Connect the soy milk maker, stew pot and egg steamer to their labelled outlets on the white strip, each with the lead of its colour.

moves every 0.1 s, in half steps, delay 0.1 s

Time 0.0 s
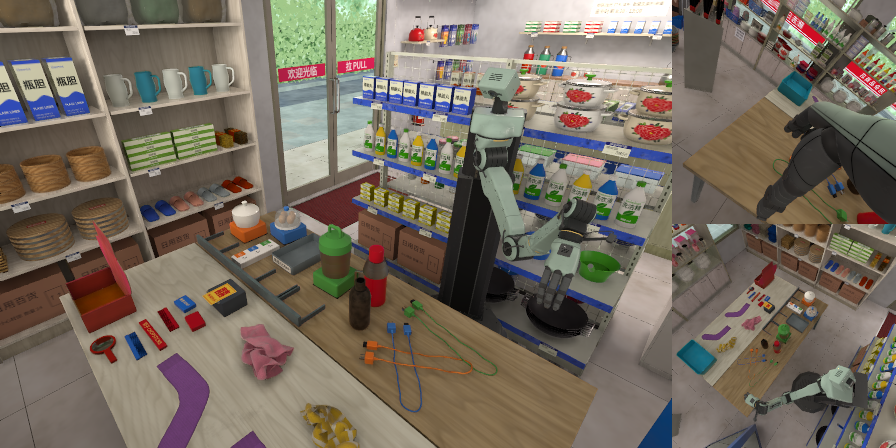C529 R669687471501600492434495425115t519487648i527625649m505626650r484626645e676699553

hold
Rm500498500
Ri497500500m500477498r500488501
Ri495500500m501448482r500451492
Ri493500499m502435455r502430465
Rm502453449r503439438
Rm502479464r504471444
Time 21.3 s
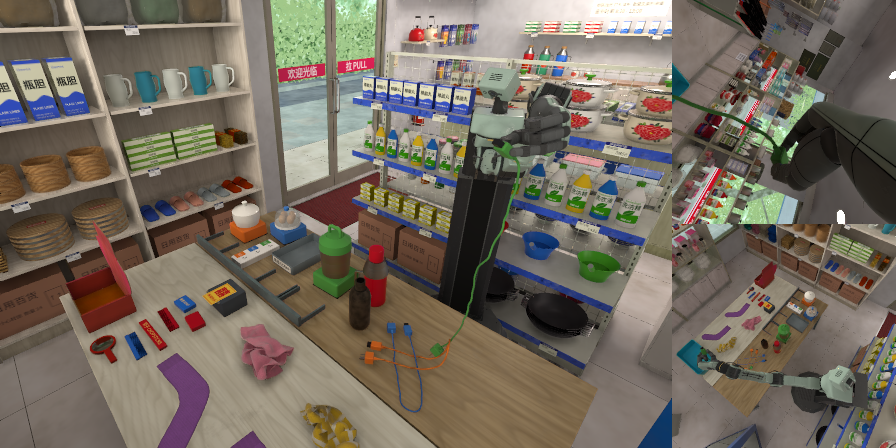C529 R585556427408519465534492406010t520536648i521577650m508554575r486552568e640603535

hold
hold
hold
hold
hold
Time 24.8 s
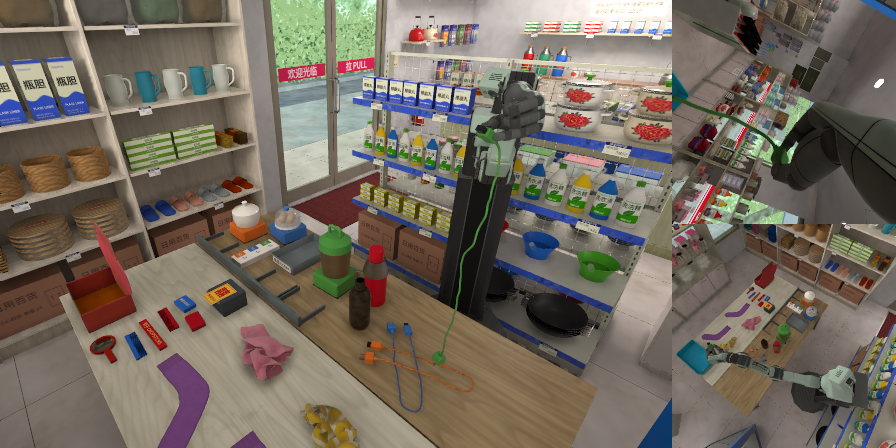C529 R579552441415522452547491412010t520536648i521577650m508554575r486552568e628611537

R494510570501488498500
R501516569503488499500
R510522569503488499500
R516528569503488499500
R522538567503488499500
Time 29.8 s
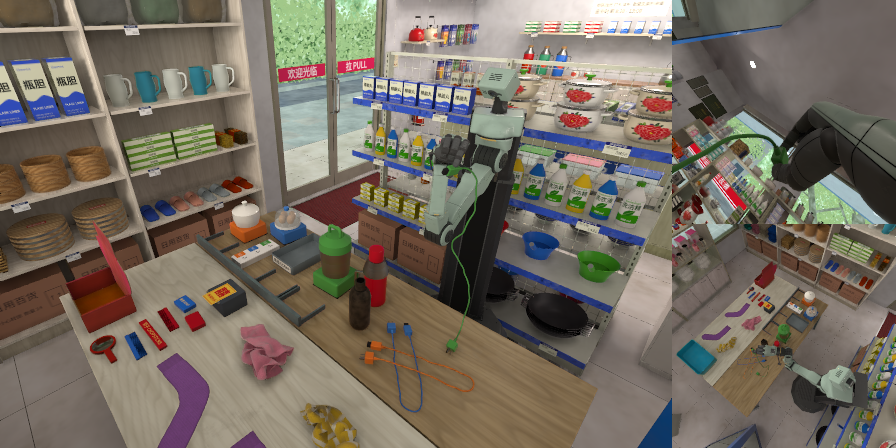C529 R582595502468526409513406468010t519536648i521577650m508554575r486552568e602692574

R490502511477496474500
R490502511477496474500
R491504514476496476500
R492506516473496477500
R492508516473496478500
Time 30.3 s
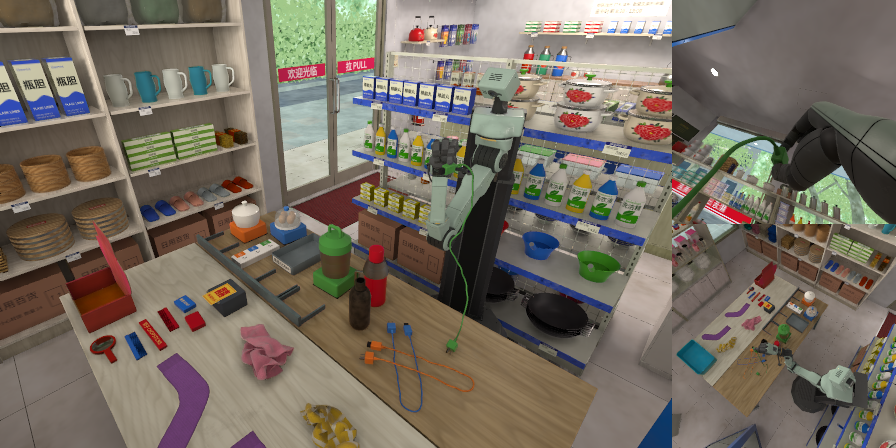C529 R580595505477513403489401490010t519536648i521577650m508554575r486552568e607702579

R492512518472496480500
R491518520471498482500
R493526521468502487500
R496534522468506494500
R499542522472514503500
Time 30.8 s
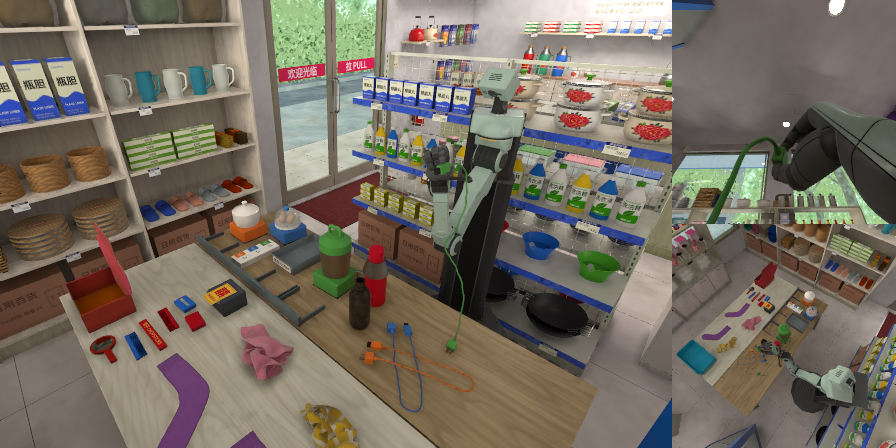C529 R578598511480489403472406517010t519536648i521577650m508554575r486552568e618714586

R502546519478522510500
R506544516484526515500
R506538516487528518500
R502532519490530517500
R501526522493530519500
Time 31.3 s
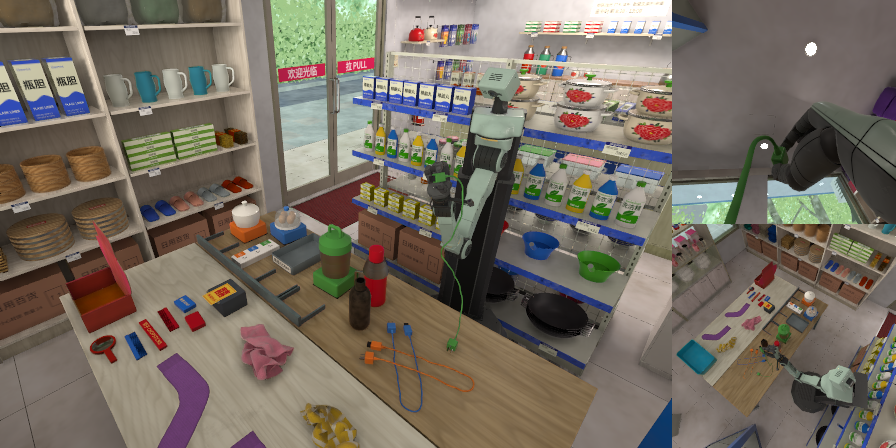C529 R578609517464467413487409540010t519536648i521577650m508554575r486552568e633724596

R501520522493528519500
R499514522494528517500
R496512522496530518500
R494510523496530518500
R493510525497530516500
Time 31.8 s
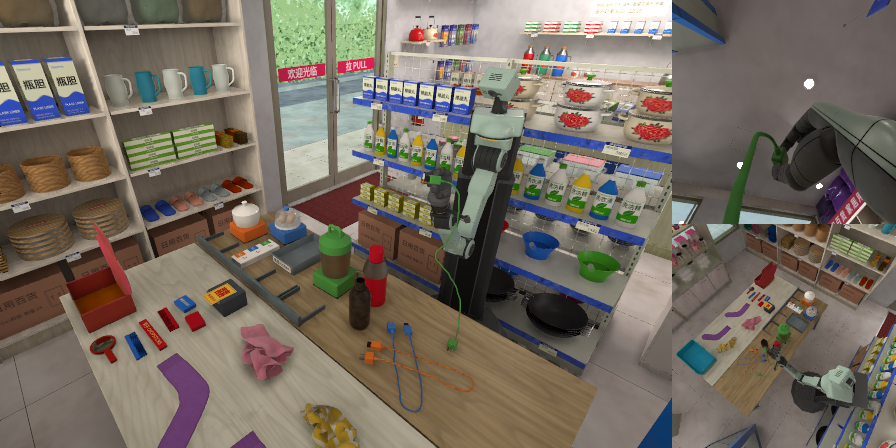C529 R577614524448454428515412545010t519536648i521577650m508554575r486552568e638727601

R491510524497530516500
R492510523497530516500
R492512523497530516500t505524492
R493516521497530516500
R495516520499530517500
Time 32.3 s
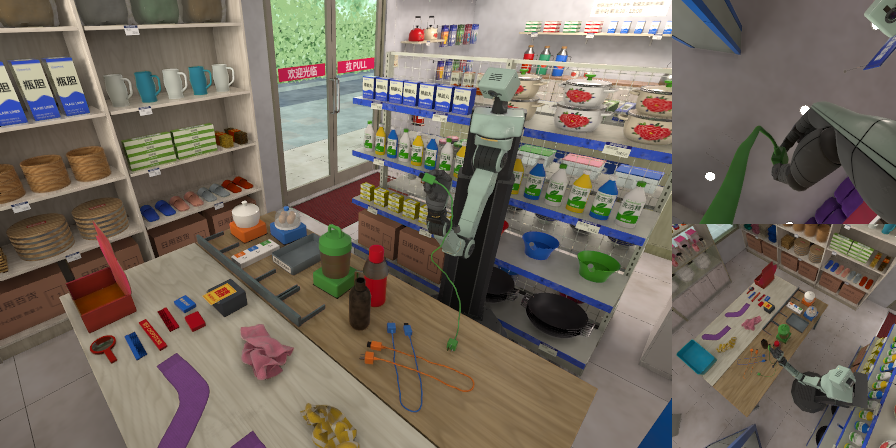C529 R574617532438443447542418539010t519536648i521577650m508554575r486552568e639728604

R495518520500530515500
R494518517500528515500
R498512510500516509500
hold
R500500500500500500500
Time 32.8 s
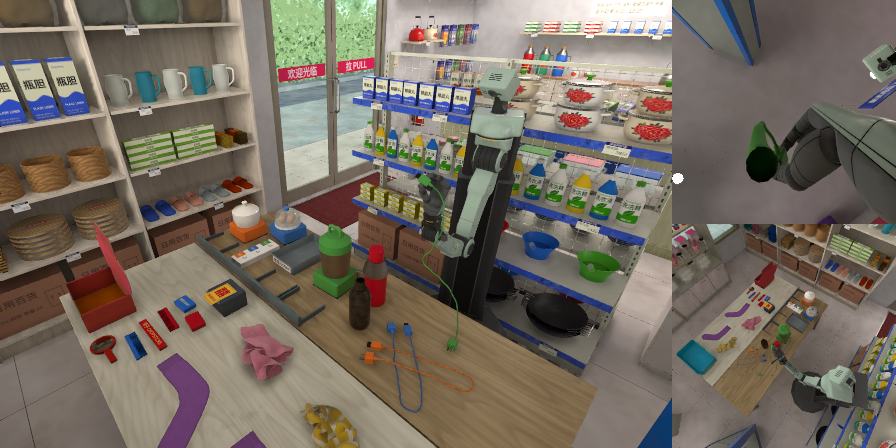C529 R573621538435434463561425526010t520536648i521577650m508554575r486552568e639729606

R501498498
hold
R498506504500508504500
R497514512501522512500
R495518515501528516500
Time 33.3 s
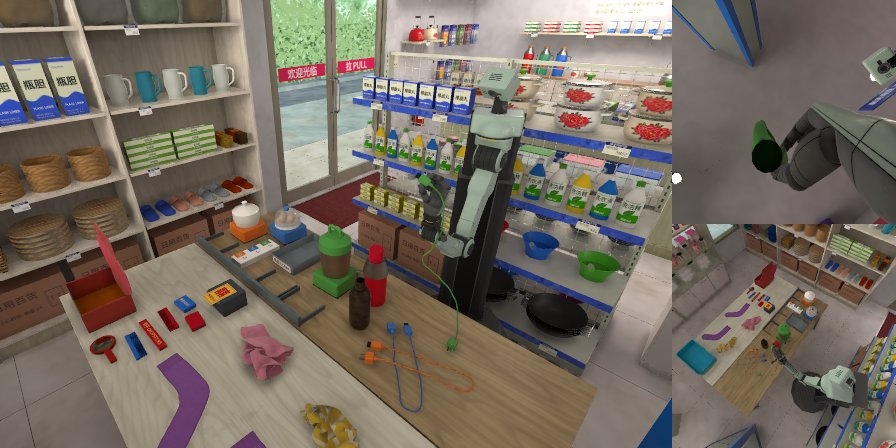C529 R573621538435433465563426525010t520536648i521577650m508554575r486552568e639729606

R495518515501530518500
R495518515502530519500
R493514515505530518500
R491512515505530518500
R491510515505528518500
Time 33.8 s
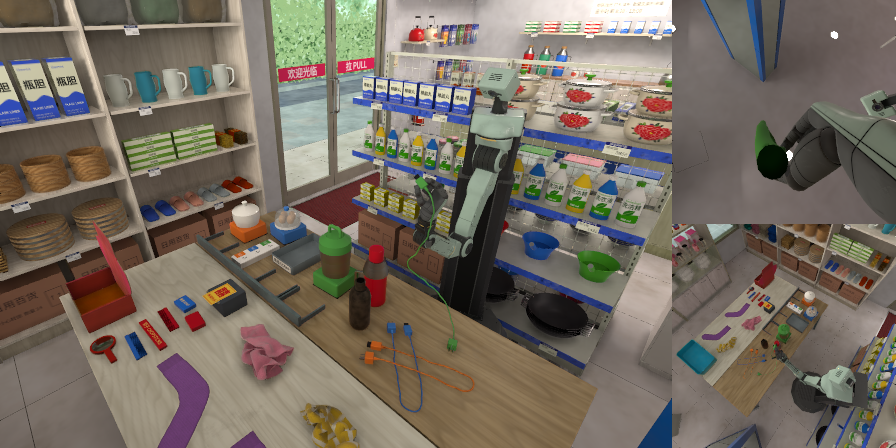C529 R572626543440423481579438502010t520536648i521577650m508554575r486552568e638729608

R489510515505528518500
R487508514505528518500t502524492
R486508516507528519500
R485508517507528519500
R483510517507528519500
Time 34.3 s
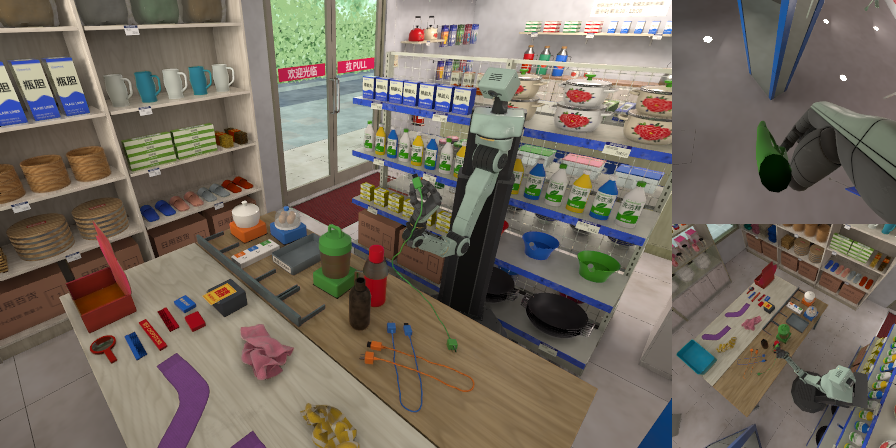C529 R569628548451413492585454476010t520536648i521577650m508554575r486552568e634729609

R482512516509528518500
R481512518509528518500
R480516519511526518500
R478520519511526518500
R477524520511526518500
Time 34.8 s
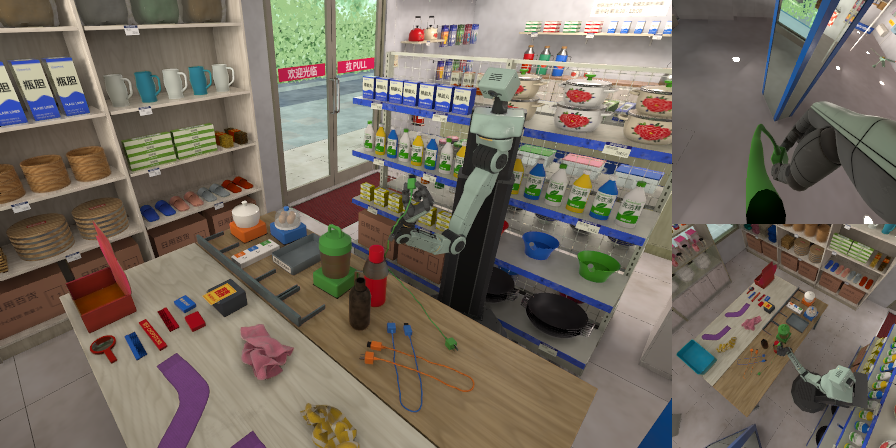C529 R565632553466406496582472450010t519536648i521577650m508554575r486552568e630728612

R477532525513526519500
R476538528514526517500
R472546531515526516500
R469554534515526516500
R464564539514528513500
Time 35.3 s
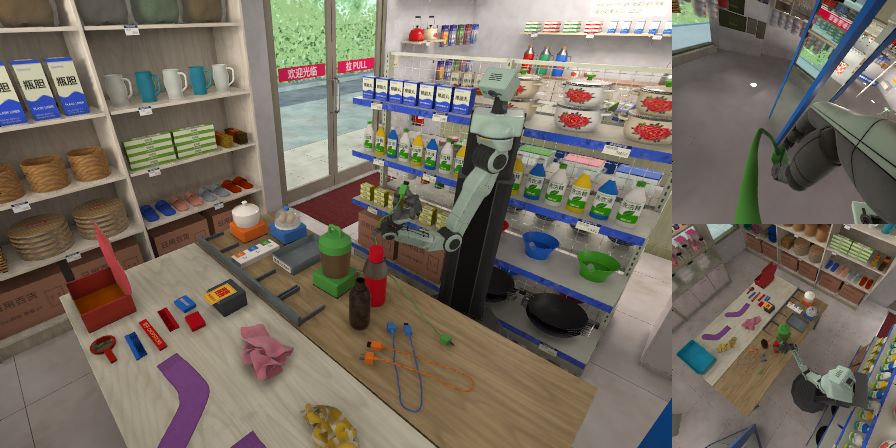C529 R559642560481402490569494428010t519536648i521577650m508554575r486552568e627728618

R462570544511532510500
R463572547509534509500
R462572549506532507500
R464572549505534504500
R464572549503534503500
